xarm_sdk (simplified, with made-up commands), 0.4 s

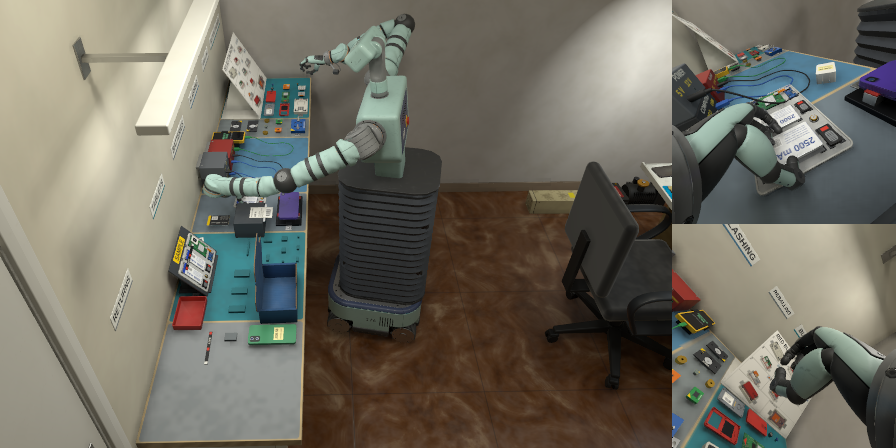R 428 -401 271, 56 -5 -83, 82 16 55, 0, tips 15 30 90, 15 49 92, 6 37 63. L 527 231 10, -46 -8 -89, -14 99 -2, 25, tips 13 -14 91, 13 -65 92, 6 -37 56. Base. Camera -163 1898 1450, 14 -73 -66, -98 -19 0
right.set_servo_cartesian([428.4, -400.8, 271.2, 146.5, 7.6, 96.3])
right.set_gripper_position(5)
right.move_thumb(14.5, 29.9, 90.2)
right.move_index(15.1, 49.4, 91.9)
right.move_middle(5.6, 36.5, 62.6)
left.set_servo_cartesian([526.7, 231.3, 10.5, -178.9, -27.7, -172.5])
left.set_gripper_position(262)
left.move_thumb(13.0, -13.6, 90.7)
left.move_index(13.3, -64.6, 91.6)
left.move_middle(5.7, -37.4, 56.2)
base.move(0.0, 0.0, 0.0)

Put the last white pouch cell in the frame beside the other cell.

right.set_servo_cartesian([428.5, -400.7, 271.2, 146.6, 7.5, 96.3])
right.set_gripper_position(0)
right.move_thumb(14.6, 29.9, 90.6)
right.move_index(15.9, 49.9, 91.3)
right.move_middle(5.5, 36.6, 62.7)
left.set_servo_cartesian([526.7, 231.5, 5.5, -179.0, -27.7, -172.5])
left.set_gripper_position(100)
left.move_thumb(13.1, -16.5, 89.9)
left.move_index(13.6, -61.4, 90.8)
left.move_middle(5.7, -37.4, 56.3)
base.move(0.0, -0.1, 0.0)
